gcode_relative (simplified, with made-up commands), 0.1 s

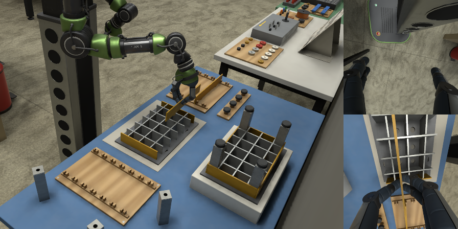R 447 -92 122, -8 5 -100, -98 19 9, 0, tips 0 -7 145, 12 8 146, -12 8 146. L -49 223 78, -10 0 -99, -99 5 10, 126, tips 0 75 145, 12 -74 147, -12 -74 147. Base. Camera 727 -1098 822, -24 77 -60, 93 36 9

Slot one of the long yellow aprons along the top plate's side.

T1 G91 G1 X5.6 Y-21.9 Z-0.2 A0.4 B0.2 C0.0 S0.0
